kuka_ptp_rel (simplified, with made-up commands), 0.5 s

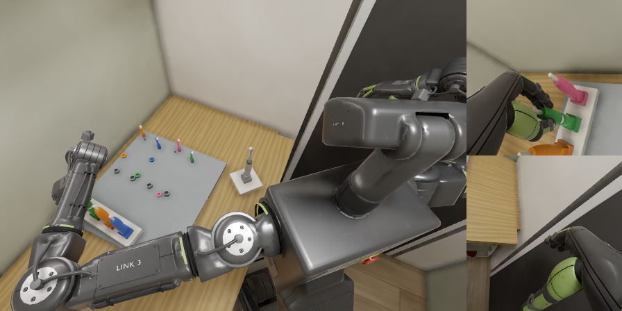R joints 68 105 -27 136 -70 78 -157, 285 -317 350, 0 0 -100, 96 29 0, 96, tips 15 -12 123, 21 106 124, 4 106 125, -13 107 122, -28 104 102. L joints 107 92 -109 104 53 -97 101, 349 599 167, -3 0 -100, 1 -100 0, 14, tips 15 -30 125, 23 -58 125, 6 -61 126, -10 -43 56, -22 -42 51. Torso joints 421. Base. Camera -83 285 848, 54 -22 -81, -31 -95 5

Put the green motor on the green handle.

L: PTP_REL {A1 -1.08, A2 -0.05, A3 -0.62, A4 -0.08, A5 -0.25, A6 1.35, A7 0.98}
L: GRIP(0.6)
